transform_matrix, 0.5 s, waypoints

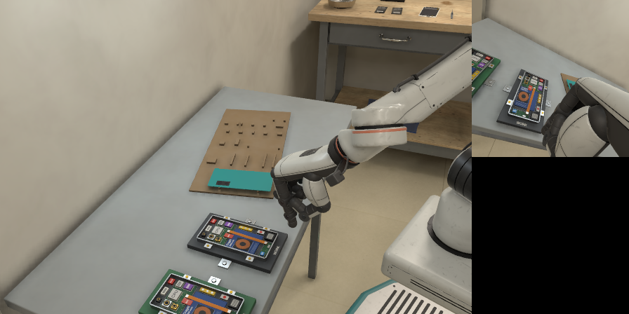R 317 369 67, 0 9 -100, 100 6 0, 0, tips 31 62 116, 25 67 176, 9 62 108, -14 56 97, -32 54 87. Base. Camera -74 927 706, 58 -58 -57, -74 -67 -5
matrix: -0.060 0.998 -0.002 0.317 0.994 0.060 0.090 0.369 0.090 0.003 -0.996 0.067; gripper: 0.000; thumb: 0.031 0.062 0.116; index: 0.025 0.067 0.176; middle: 0.009 0.062 0.108; ring: -0.014 0.056 0.097; little: -0.032 0.054 0.087
base: 0.000 0.000 0.000

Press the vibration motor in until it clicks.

matrix: 0.103 0.989 0.102 0.354 0.987 -0.115 0.114 0.394 0.124 0.089 -0.988 0.063; thumb: 0.031 0.062 0.114; index: 0.024 0.069 0.177; middle: 0.009 0.062 0.105; ring: -0.014 0.057 0.094; little: -0.032 0.055 0.085
